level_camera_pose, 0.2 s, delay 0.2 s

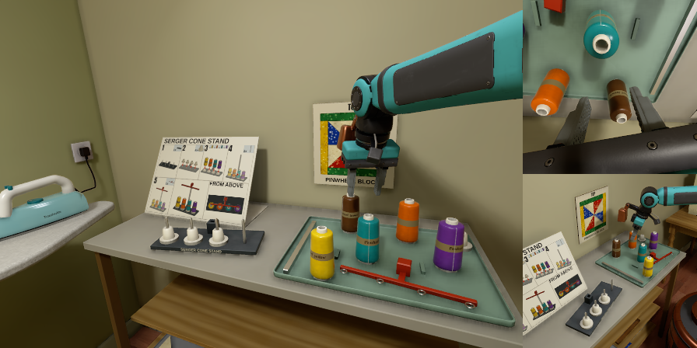R 232 220 634, 0 96 26, -100 -1 4, 52. Camera 379, -2 25 97, 100 6 0
R558555409500596526400499504052

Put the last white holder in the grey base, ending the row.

R587555405506596528402500519052
